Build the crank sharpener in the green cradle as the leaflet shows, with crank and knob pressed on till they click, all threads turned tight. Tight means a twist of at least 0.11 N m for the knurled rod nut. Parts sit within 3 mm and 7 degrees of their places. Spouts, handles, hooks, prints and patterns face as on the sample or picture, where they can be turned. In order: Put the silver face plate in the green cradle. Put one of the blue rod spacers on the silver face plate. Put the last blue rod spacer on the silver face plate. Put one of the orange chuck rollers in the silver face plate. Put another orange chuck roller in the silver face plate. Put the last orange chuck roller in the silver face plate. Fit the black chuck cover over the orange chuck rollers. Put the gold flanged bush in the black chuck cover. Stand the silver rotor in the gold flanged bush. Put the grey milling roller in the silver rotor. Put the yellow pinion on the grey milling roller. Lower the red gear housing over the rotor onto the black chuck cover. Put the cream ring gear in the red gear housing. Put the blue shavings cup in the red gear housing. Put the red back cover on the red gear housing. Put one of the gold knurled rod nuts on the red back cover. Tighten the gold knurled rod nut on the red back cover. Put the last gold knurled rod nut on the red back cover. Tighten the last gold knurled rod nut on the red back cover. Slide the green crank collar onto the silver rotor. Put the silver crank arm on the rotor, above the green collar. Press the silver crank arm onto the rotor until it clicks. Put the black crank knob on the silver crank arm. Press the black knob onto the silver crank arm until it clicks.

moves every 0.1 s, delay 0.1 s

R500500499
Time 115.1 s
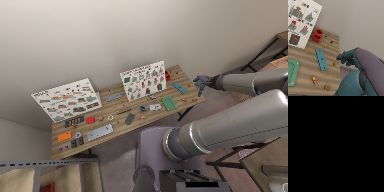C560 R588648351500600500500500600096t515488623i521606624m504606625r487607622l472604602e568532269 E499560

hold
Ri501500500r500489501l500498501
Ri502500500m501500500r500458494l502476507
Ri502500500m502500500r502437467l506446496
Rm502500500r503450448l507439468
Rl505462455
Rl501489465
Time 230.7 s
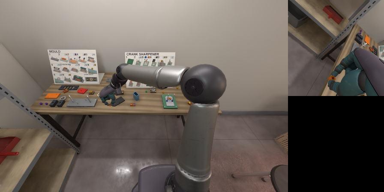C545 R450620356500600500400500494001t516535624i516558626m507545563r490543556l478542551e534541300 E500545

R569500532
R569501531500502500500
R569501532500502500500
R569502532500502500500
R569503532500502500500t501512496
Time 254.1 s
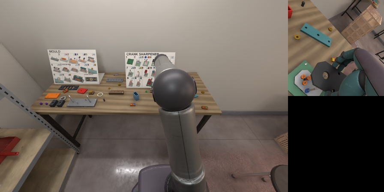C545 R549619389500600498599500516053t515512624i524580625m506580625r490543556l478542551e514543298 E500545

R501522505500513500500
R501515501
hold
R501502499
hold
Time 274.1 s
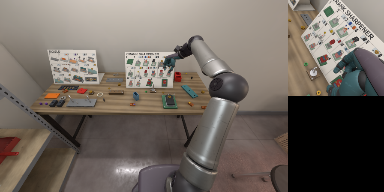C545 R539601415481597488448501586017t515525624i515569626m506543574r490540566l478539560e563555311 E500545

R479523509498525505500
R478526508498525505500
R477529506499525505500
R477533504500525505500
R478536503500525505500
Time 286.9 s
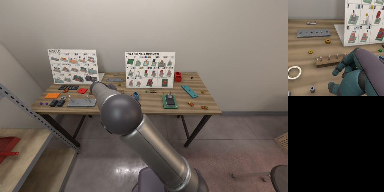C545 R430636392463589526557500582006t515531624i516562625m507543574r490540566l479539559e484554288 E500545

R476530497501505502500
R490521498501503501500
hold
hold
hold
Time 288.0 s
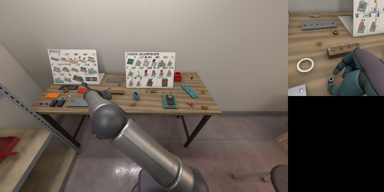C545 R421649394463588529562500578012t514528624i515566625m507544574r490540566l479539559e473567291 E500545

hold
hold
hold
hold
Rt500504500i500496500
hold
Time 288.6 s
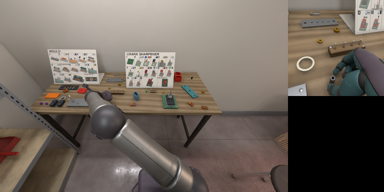C545 R421651395463588529562500579012t514528624i515565625m507544574r490540566l479539559e472569292 E500545

Rt500504500i500495500
Rt501503500i501495500
Rt500503500i500495500
Rt500503500i500495500
Rt500501500i501495500
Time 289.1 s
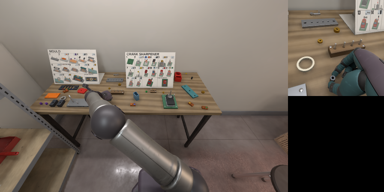C545 R421651395463588529562500579003t515533624i516558626m507544574r490540566l479539559e472569292 E500545

Rt501503499i501496498
Rt501507498i501493497m500500498r500501498l500500499
Rt501512496i501491496m500500497r500500497l501500497
Rm500500497
Ri502490497m500500497r500500497l501501497
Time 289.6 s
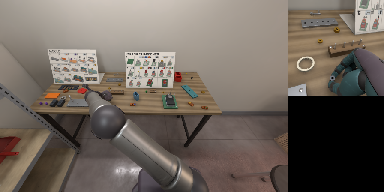C545 R421651395463588529562500579001t515534624i516556625m507544572r490540564l479539557e472569292 E500545

Rm500500497r500500497
Rm500500497l500500498
Rm500500497r500500497l500500498
hold
Rt502509498i501489496m500500497r500501497l500501498
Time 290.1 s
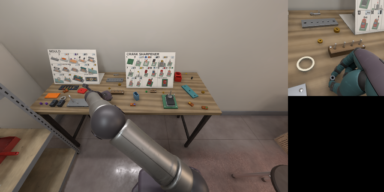C545 R421651395463588529562500579001t515535623i517557626m507544567r491540559l479540554e472569292 E500545

hold
R501492499m500500497l500501498
R502481499t502510497i502490496r499501499
R509466500500498500500
R521455500500495500500m500501499r499501499l500501499
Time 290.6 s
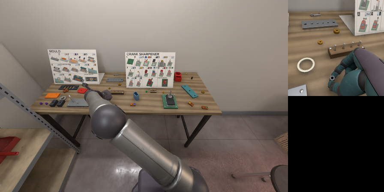C545 R421649395463588529562500579001t516534624i516556625m507544564r490541557l478541551e473568291 E500545

R536450501500493500500
R549451501500492500500
R557455501500492500500t500507498i500494498r500501499
R563461501500492500500t500504499i500497499m500500501r500501501l500500501
R566465501500492500500m500500502r500500502l501499502
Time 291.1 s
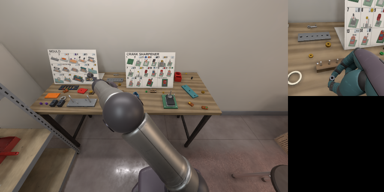C545 R436631395461588525554500584002t516534624i516556625m507545563r490542556l478542551e485553289 E500545

R568469501500492500500m500499503
R569472501500493500500r500499502l501499502
R570474501500493500500
R571476501500493500500
R572478501500493500500
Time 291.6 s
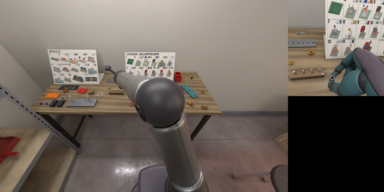C545 R462620395458588521546500589002t516534624i516557625m507544566r490542559l479541553e506540285 E500545

R572480501500493500500
R572482500500493500500
R573483500500493500500
R573485500500493500500
R574487501500493500500
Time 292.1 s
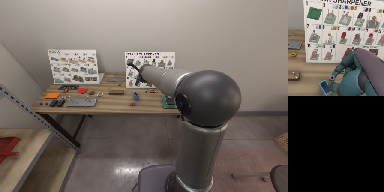C545 R490613396456588517537501593002t516534624i516557625m507544566r490542559l479541553e525534282 E500545

R574489501500493500500
R575492501500492500500
R575495501500492500500
R575499501501492500500e535503503
R575504501501492500500
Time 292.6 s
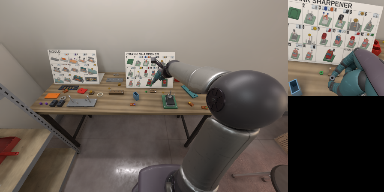C545 R518609396455588512528501596002t516534624i516557625m507544566r490542559l479541553e539533280 E500545

R573512501500492500500
R568523501500492500500
R555534500500492500500
R537541500
R521542499501496500500i501495499
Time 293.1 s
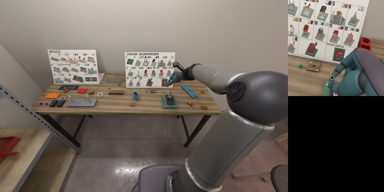C545 R544617396454588507518501598002t516534624i516557625m507544566r490542559l479541553e553536284 E500545

R508538499
R503528499t500505498i501494498
R501517499500500500500t500506498
hold
R500502499
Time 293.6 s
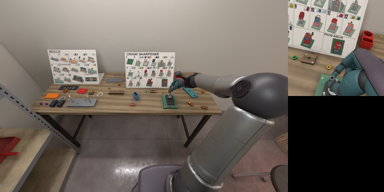C545 R547629396453588507515501599002t515534624i516557625m507544566r490542559l479541553e561540289 E500545

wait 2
R500500500
R500501501500499500500
R501502501
R501502501
R500502500
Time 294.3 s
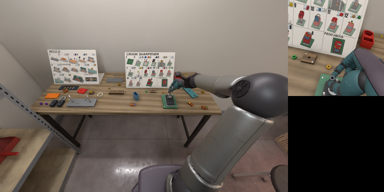C545 R547630396453588506515501599002t515534624i516557625m507544566r490542559l479541553e562541290 E500545

R500503499
R500504499
R500505499
R500504499
hold
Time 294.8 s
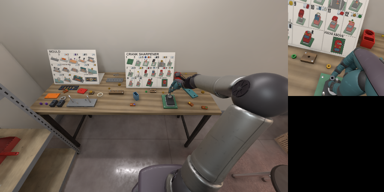C545 R547632397453588506514501599002t515534624i516557625m507544566r490542559l479541553e563541291 E500545

R500501499
hold
hold
R500509499
R500518498
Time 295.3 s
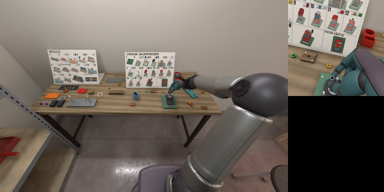C545 R547633397453588506514501599002t515534624i516557625m507544566r490542559l479541553e563542291 E500545

R500523498
R500519498
R500512499
hold
R500502499
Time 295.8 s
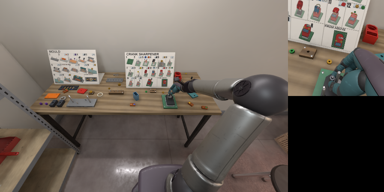C545 R547640396453588506514501599002t515534624i516557625m507544566r490542559l479541553e566544293 E500545

hold
hold
hold
Rt501505499i501496499
Rt500502500i500499500
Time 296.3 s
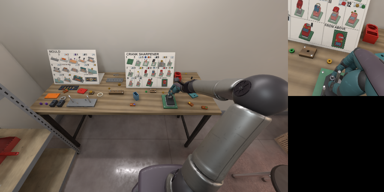C545 R547640396453588506514501599002t515534624i516557625m507544566r490542559l479541553e567544294 E500545

Rt500499500i500501500
Rt500497500i500503500
Rt500497500
hold
Rt500499500i499503500m500500502r500500502l500500502
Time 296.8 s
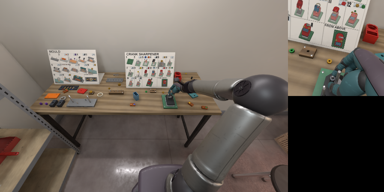C545 R547640396453588506514501599006t515531624i516560626m507544566r490542559l479541553e567544294 E500545

Rm500499505l500499504
Rm499500505
Rm499500505r500500502l501498503
Ri500501500m500500502l501499502
Rm500500502r500500502
R500498499r500500502l500500501
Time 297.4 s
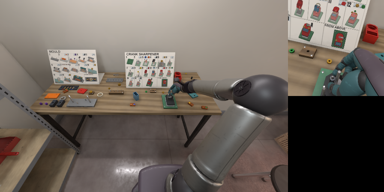C545 R547640396453588506514501599008t515530624i516563626m506543573r490541563l479539558e567544294 E500545

R500490499r500500502
R500479499m500500501l500500501
R500469499r500499501
R499463499r500499501
R499460497
R500459493r500500501
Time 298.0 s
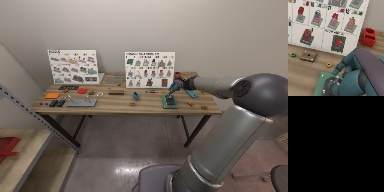C545 R547633396453588506514501599008t515530624i516563626m506543574r490541565l478539560e563542291 E500545

R500463483500501500500r500500501
R500470473
R500477471
R500482475500499500500
R500489485
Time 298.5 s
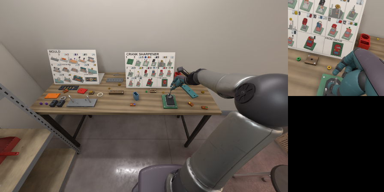C545 R547619390453588507515501599008t515530624i516563626m506543574r490540566l479539560e556536281 E500545

R501494492
hold
hold
hold
B501500500
B507498500
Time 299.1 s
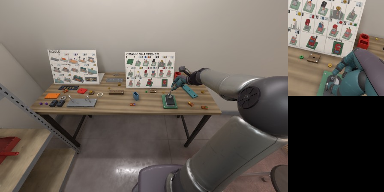C545 R547617386453588506514501599008t515530624i516563626m506543574r490540566l479539560e554534277 E500545

B517494500
B530488500
B541483500
B551480500
B557477500
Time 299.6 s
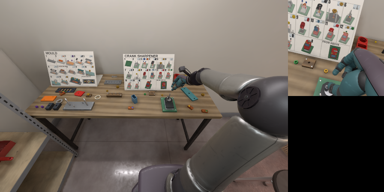C545 R547616387453588506514500599008t515530624i516563626m506543574r490540566l479539560e554534278 E500545

B561476500
B562475500
B560476500
B556478500
B549481500
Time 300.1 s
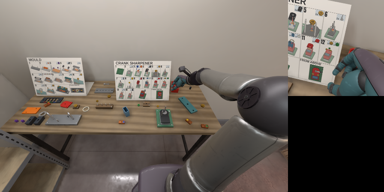C545 R547617386453588506514501599008t515530624i516563626m506543574r490540566l479539560e554534277 E500545

B539485500
R499499498 B528489500
B516493500
hold
hold
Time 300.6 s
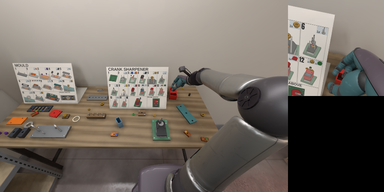C545 R547617386453588506514501599008t515530624i516563626m506543574r490540566l479539560e553534276 E500545

hold
hold
hold
hold
hold
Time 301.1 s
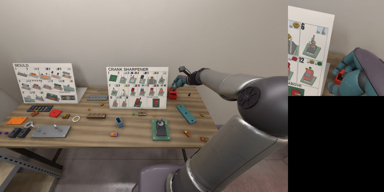C545 R547617387453588506514501599008t515530624i516563626m506543574r490540566l479539560e554534278 E500545

R500498498500496498500t500495500i499505500
R500497497500492495500t500493500i499507500
R501496493500487492500
R502497489500484489500i500503500
R504499485500481487500
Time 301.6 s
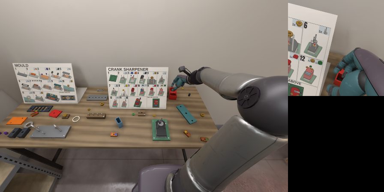C545 R547616386457590503508501600017t515525624i515569626m506543574r490540566l479539560e554535278 E500545

R506501484501479486500
R508503485502479486500
R509504487502479487500
R511505489503479487500
R511506492504478487500
